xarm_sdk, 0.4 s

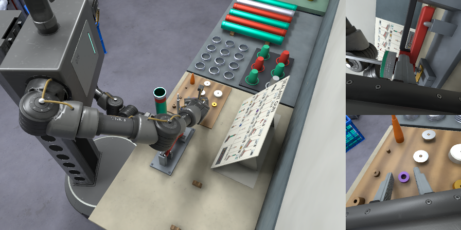R 520 180 24, -7 80 -60, 100 9 0, 43. L 402 -55 79, 90 -43 0, 0 0 -100, 0. Base. Camera 472 -694 1109, -4 58 -82, 100 4 -2
right.set_servo_cartesian([519.7, 180.0, 23.6, 180.0, -53.0, 95.2])
right.set_gripper_position(329)
left.set_servo_cartesian([402.0, -55.2, 79.2, -90.1, 0.0, -115.3])
left.set_gripper_position(0)
base.move(0.0, 0.0, 0.0)

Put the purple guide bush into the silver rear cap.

right.set_servo_cartesian([520.2, 179.8, 24.4, 180.2, -53.0, 95.0])
right.set_gripper_position(67)
left.set_servo_cartesian([401.8, -55.1, 79.1, -90.1, 0.0, -115.3])
